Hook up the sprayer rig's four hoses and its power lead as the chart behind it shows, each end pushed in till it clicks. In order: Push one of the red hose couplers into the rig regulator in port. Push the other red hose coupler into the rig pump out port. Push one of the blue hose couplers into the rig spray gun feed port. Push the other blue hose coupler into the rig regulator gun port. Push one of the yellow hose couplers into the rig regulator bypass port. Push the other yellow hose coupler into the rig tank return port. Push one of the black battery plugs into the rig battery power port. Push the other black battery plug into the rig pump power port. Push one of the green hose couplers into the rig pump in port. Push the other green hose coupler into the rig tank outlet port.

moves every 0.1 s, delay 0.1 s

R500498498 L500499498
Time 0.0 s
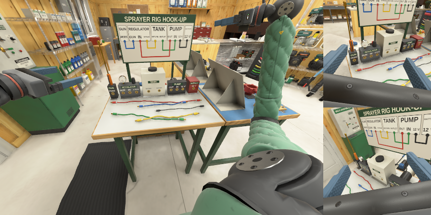C538 R566496409421518559560500580110e637604346 L412534344530513594593518468110e309557204 E471537

R500497498 L500497498
R499494498e500497500 L499495498e500498503
R499491498e499493500 L499491499e500494503
R500487498e499489500 L499487498e500490503
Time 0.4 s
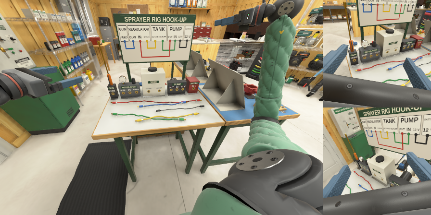C538 R566496409421518559560500580110e637604346 L412534344530513594593518468110e309558204 E471537

R500484498e499486500 L500484498e500487503
R500480498e499482500 L500481498e500483503
R499476498e499479500 L500477499e500479503
R499473498e500476501 L499474498e500477503
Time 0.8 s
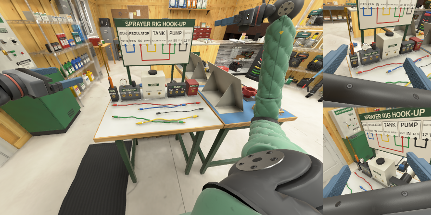C538 R567496409421518559560500580110e637605346 L412534344530513594593518468110e310559204 E471537

R499471498e502473501 L499472498e500476504
R500471498e502473501 L499472498e500476504
R500472498e501474501 L500472499e500476504
R499477498e500479500 L500477498e500480504
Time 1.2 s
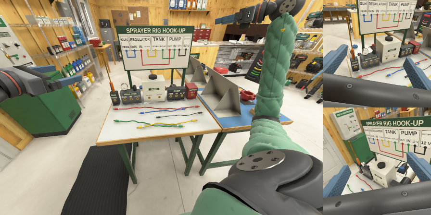C538 R567494409421518559560500580110e638603346 L412532344530513594593518468110e309557204 E471537

R499477498e500479500 L500477498e500480503
R499479498e499481500 L499479498e500481503
R500478498e499480500 L499478498e500481503
R500476498e499479500 L500477498e500480504
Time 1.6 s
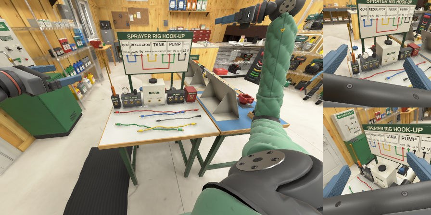C538 R566494409421518559560500580110e638603346 L412532344530513594593518468110e309557204 E471537

R500474498e499477501 L500476498e500478504
R499476498e499478501 L500477498e500479503
R499478498e499480500 L499478498e500480503
R499477497e500479500 L499477499e500480504
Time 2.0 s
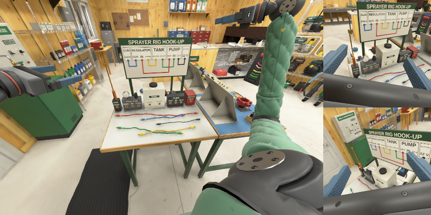C538 R567494409421518559560500580110e638602346 L412532343530513594593518468110e309556204 E471537

R500476498e500478500 L499476499e500480504
R500477498e499479500 L500477498e500480504
R499476498e499478500 L500476498e500479503
R499475497e500477501 L500476498e500478503
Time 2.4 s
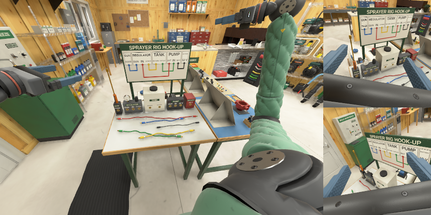C538 R567495409421518559560500580110e638602346 L412533344530513594593518468110e310556204 E471537

R500477498e500479501 L500478498e500481503
R500479498e499481500 L499480498e500482503
R499477498e499479500 L499478498e500481503
R499475497e499477500 L499476498e500479503
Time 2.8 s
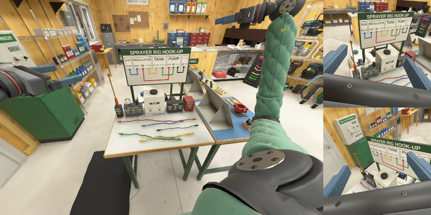C538 R567494409421518559560500580110e638603346 L412533344530513594593518468110e310557204 E471537

R499475497e500477500 L500475498e500478504
R500476498e500478500 L500476498e500478504
R500476498e499478501 L500476498e500479504
R500475498e500477501 L499476498e500479503
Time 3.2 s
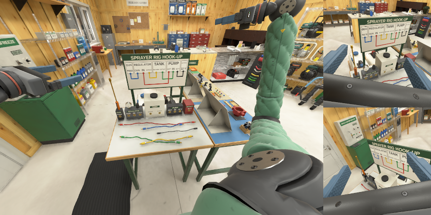C538 R567494409421518559560500580110e638603345 L412533343530513594593518468110e310557204 E471537

R499476498e500477501 L499476498e500480503
R499478498e500480500 L500478498e500481504
R499478497e499480500 L500479498e500481504
R500476497e499478500 L500477498e500479504
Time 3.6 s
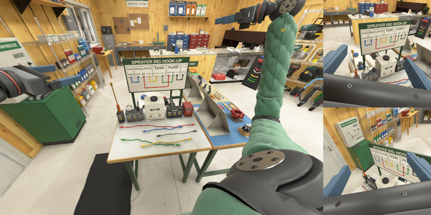C538 R567494409421518559560500580110e638603345 L412532343530513594593518468110e310557204 E471537

R500475497e499477501 L499476497e500479503
R499477498e499478501 L499477497e500480503
R499477498e499479500 L499478498e500480504
R499479498e498481500 L500480498e500481504
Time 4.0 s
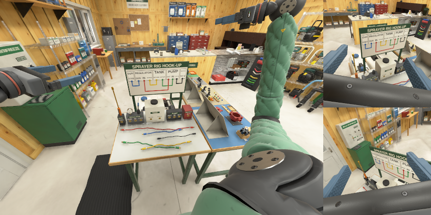C538 R567494409421518559560500580110e638603345 L412533343530513594593518468110e310557204 E471537

R500482498e497484500 L500483498e500483504
R500486498e498488500 L500486498e500487503
R500489497e499491500 L499489498e500492504
R499492497 L499493498e501497505
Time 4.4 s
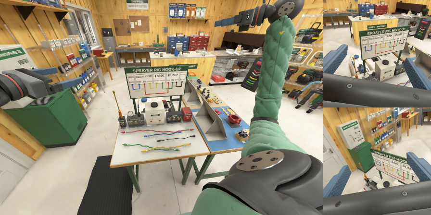C538 R567496409421518559560500580110e637605345 L412534343530513594593518468110e310558204 E471537

Le501500505
hold
R500497498
hold
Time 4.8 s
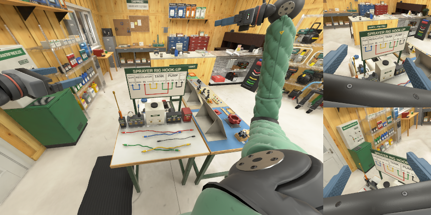C538 R567496409421518559560500580110e638604345 L412534343530513594593518468110e310557204 E471537

hold
B501500497
B504499487
B509498471
B514497456
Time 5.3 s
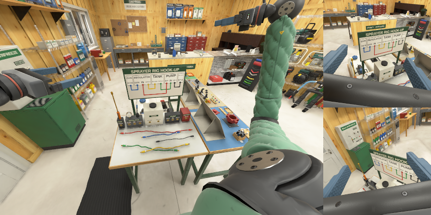C538 R567495409421518559560500580110e638604346 L412534344530512594593518468110e310557205 E471537

B518496443
B521496434
B523495427
B524495427
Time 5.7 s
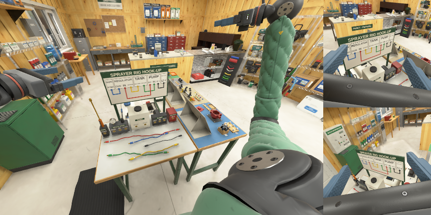C538 R567496410421518559560500580110e635604348 L412534344530513594593518468110e311557198 E471537

B523495429
B520495437
B516496447
B511498463
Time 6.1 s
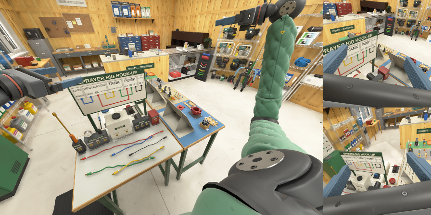C538 R567496408421518559560500580110e636604345 L412534343530513594593518468110e310557199 E471537

B507499478
hold
R497498497
hold
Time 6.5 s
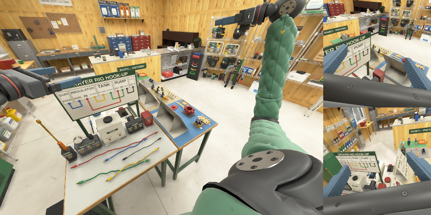C538 R566496408421518559559500580110e637603345 L411534342530513594593518468110e309557202 E471537

hold
hold
L501499500 B500500500 E502501
E519507
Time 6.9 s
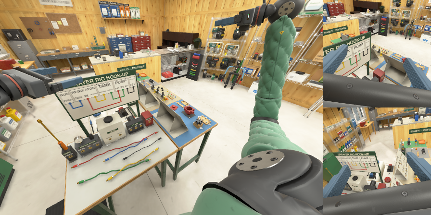C538 R567496409421518559560500580110e638604345 L412534344530513594593518468110e310557204 E471537

R499497496 E547519
R498497495 E578531
E595538
E593536
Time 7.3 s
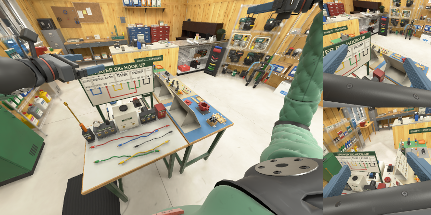C544 R610493387438518576578500563110e663601308 L444531362553513584582518446110e311555252 E485543

E568526
hold
L499499499
hold
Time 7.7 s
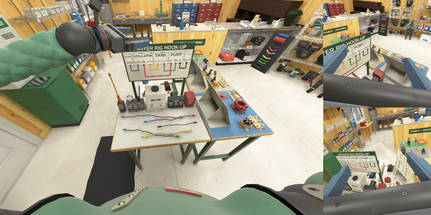C549 R645491360457518588590500544110e678599270 L477529373570513570568518429110e322552296 E498548

hold
hold
hold
hold
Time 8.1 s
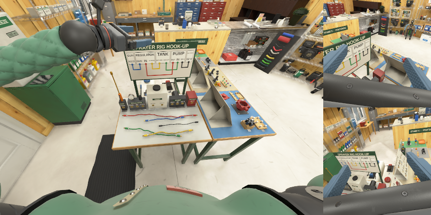C549 R646491358458518589590500543110e679599269 L478529373571513569567518428110e322552297 E499548

R498498499
R496499500500499500500
R493499502500498499500
R489500504501497498500
R484501507501496498500
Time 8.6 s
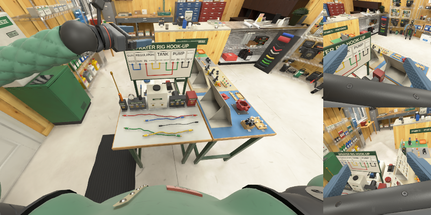C549 R645491359457518588590500544110e679599269 L478529373571513569567518428110e323552297 E499548

R479502509501494498500
R476502511501493498500
R472503512501492498500e496499512
R468505513501491497500
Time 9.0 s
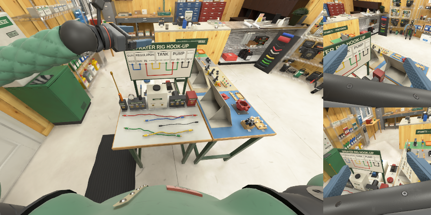C549 R637493363450518585586496551110e678598271 L478529373571513569567518428110e322552297 E499548

R464506515501489497500
R460506515502488497500
R458507515502488497500e495497516
R453508515502487497500e495496517
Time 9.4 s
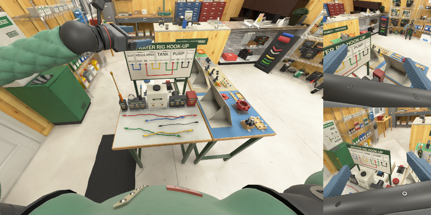C549 R623496370439519577577492563110e677597276 L478529373571513569567518428110e323552297 E499548

R451509515502487497500e495495517
R447511514502486497500e494495519
R445512513502485498500e493495520
R443513512502484498500e492495522
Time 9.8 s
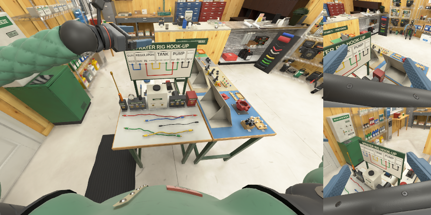C549 R603500377427521565564487576110e675595282 L478529373571513569567518428110e323552297 E499548

R442514510502485499500e491493523
R442516508502485499500e491494522
R442517506502485499500e491493522
R441518505502485500500e490492523
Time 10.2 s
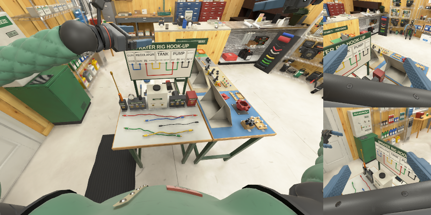C549 R577508382413521545543484589110e672590291 L478529373571513569567518428110e323552297 E499548

R440520503501485500500e490491524
R441521501501486500500e489491524
R443522500501487501500e489491523
R444525499500487501500e489490523
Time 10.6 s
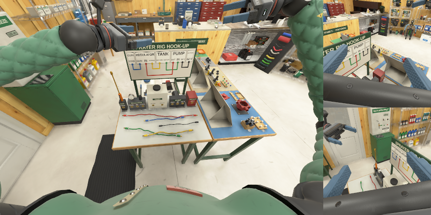C549 R556516384407521529526482595110e670586297 L479529372571513569567518428110e323552297 E499548

R448526498499488501500e489490522
R448528496499489501500e489488522
R452529495499491501500e490486520
R456531495498492501500e490488519
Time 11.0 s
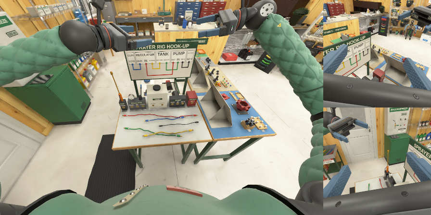C549 R533527384403520512509483598110e667581304 L479529372571513569567518428110e323552297 E499548

R458532495498492501500e490486519
R462534495498494500500e488488519
R466534495498495500500e490487517
R469536495497496499500e491486516
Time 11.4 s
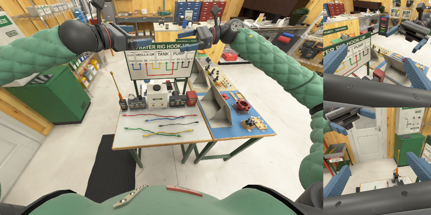C549 R516541382402519501499486599110e665574310 L479529372571513569567518428110e323552297 E499548

R474535496497497499500e491485515
R477535496497498499500e491487514
R480536496497499498500e492486513
R484536497e492488512
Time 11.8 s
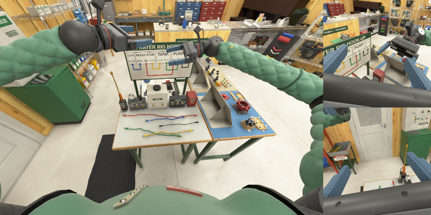C549 R504557381402519495494491599110e663568315 L479529372571513569567518428110e323552296 E499548

R487535497498500497500e492486512
R491534498498501497500e492486511
R493533498498501497500e493487510
R496531498498501497500e493491509
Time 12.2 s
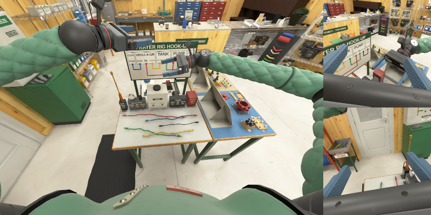C549 R499572381403522495493494600110e661561318 L479529372571513569567518428110e323552296 E499548

R498529498498502497500e495491507
R500527499499502497500e493491508
R501524499499502496500e493491508
R502523499499502496500e494493507
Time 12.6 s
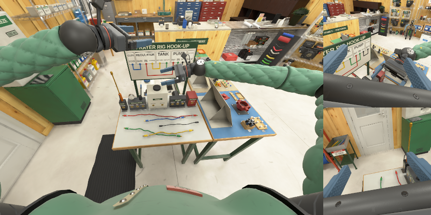C549 R497585380403526496495497600110e660556320 L479529372571513569567518428110e323552296 E499548

R502519499e495495506
R503517499500502498500e494497506
R503513499500502498500e494496506
R503510498499501498500
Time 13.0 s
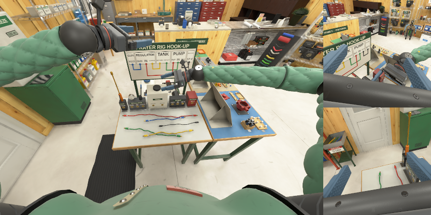C549 R498594381404529499498498600110e659553321 L479529372571513569567518428110e323552296 E499548

R502506499
R501504499500500499500
hold
hold
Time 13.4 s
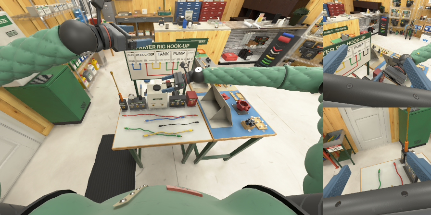C549 R499597381405531499499499600110e659551321 L479529372571513569567518428110e323552296 E499548

hold
hold
R501498498
R501497497
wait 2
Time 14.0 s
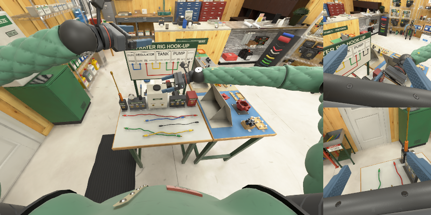C549 R499597380405531499499499600110e659551321 L479529372571513569567518428110e323552296 E499548

R499500499500500500460
R494505500500501499460
R487511501500501499460
R479518503500500498460
R473525504500501498460e471509527
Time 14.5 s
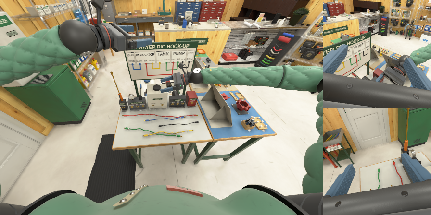C549 R496599381405532500499499600081e657551323 L479529372571513569567518428110e323552297 E499548

R467531505500501497472
R464535506500502497500
R461537506500502496500
R462536506500502496500
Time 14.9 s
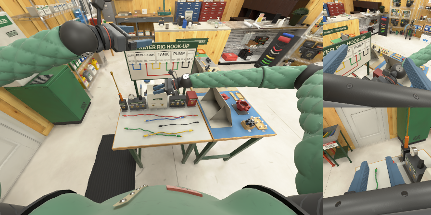C549 R481615384407536501501499600034e641556337 L479530372571513569567518428110e324552296 E499548

R462536506500501497500
R462537506500501497500
R462537506500502497500
R463536507500502496500
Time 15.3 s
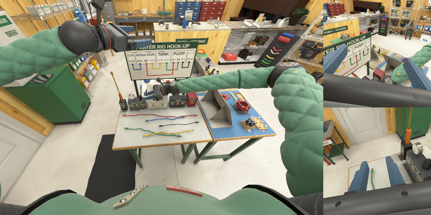C549 R467629386408540502502500600034e628560345 L479529372571513569567518428110e324552296 E499548

R462538506500502496500
R462536507500502497500
R463537506500502497500
R462537506500502496500
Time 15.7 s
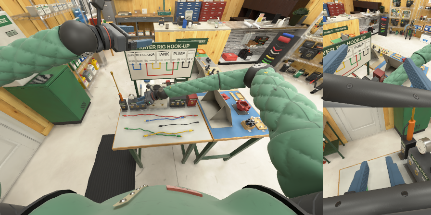C549 R451645390410544504504500600034e610566353 L479529372571513569567518428110e324552296 E499548

R462536507500502496500
R463536507500502497500
R463537507500502497500
R464538507500502497500
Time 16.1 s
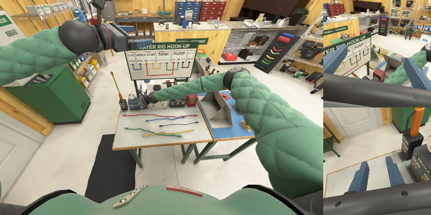C549 R435661393413549505506500600034e590574358 L479529372571513569567518428110e325552296 E499548

R467539509500501497500
R471542511500501497500e452535496
R478538512
R484535511501501499500
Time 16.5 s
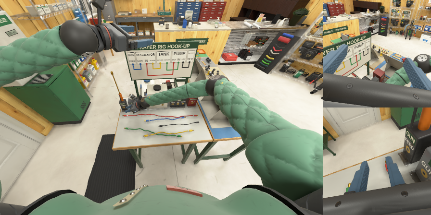C549 R419680398415553506508500600034e568588358 L479529372571513569567518428110e325552297 E499548

R492527510
R495519507
R499511503
hold
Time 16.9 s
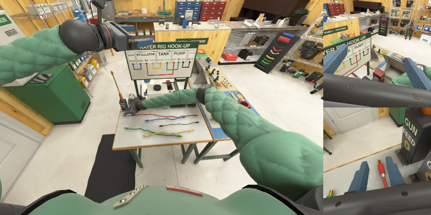C549 R415690401416553507508500600034e563596355 L480529372571513569567518428110e326552297 E499548

hold
hold
hold
hold
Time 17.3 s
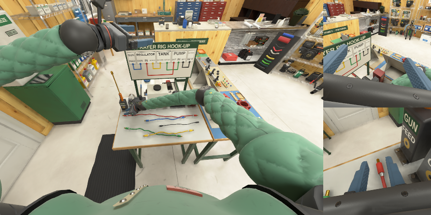C549 R415691402416553507508500600034e563598355 L480529372571513569567518428110e325552297 E499548

R501498500
hold
R501497500
hold
hold
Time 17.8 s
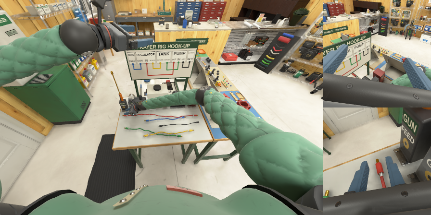C549 R415691402416553507508500600034e563598355 L480529372571513569567518428110e325552297 E499548

hold
R499505498
R497513498
R495518498
R495517499500500500500
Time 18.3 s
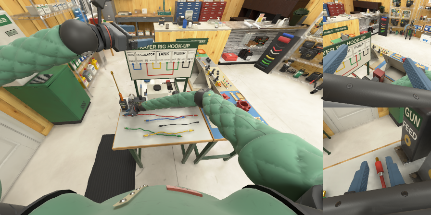C549 R414695402416553507508500600034e561600353 L480529372571513569567518428110e325552297 E499548

R496516498
R498512498
R499508498
R500504499500501500500
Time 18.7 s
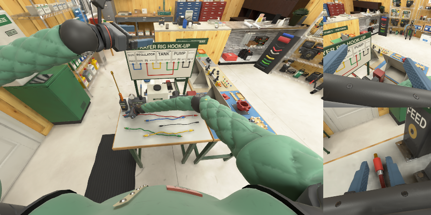C549 R412702402416553507508500600034e558607350 L480529372571513569567518428110e326552297 E499548

R501501499
R501499499
hold
hold
R501499499500500500466
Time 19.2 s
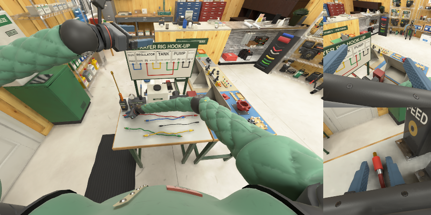C549 R412703402416553508509500600034e557609350 L480529372571513569567518428110e325552297 E499548

hold
hold
hold
R500494498
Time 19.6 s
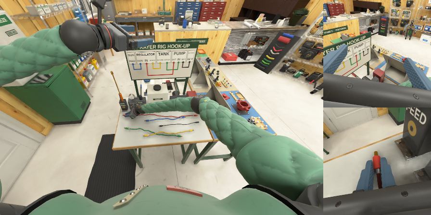C549 R412703402416553508509500600015e557609350 L480529372571513569567518428110e325552297 E499548

R500486498
R501475499
R503467499500502500500
R505466499500506500500
